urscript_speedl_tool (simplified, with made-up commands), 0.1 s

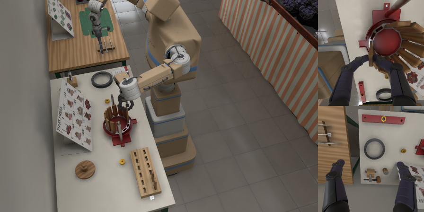R -400 1223 1568, 0 100 0, 29 0 -96, 126, tips 0 -74 146, 0 74 147. L -190 1362 1101, 0 100 0, -96 0 -28, 4, tips 0 11 146, 0 -10 146. Base. Camera 1537, 1 77 64, 100 -1 0

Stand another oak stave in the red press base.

right: speedl(in_tool([0.000, 0.000, 0.000, 0.00, 0.00, 0.00]), a=5)
right: rq_move(0)
right: set_thumb([0.000, 0.000, 0.000])
right: set_index([0.000, 0.000, 0.000])
left: speedl(in_tool([0.008, 0.001, 0.000, 0.00, 0.00, 0.00]), a=5)
left: rq_move(255)
left: set_thumb([0.000, 0.000, 0.000])
left: set_index([0.000, 0.000, 0.000])
set_base([0.000, 0.000, 0.00])
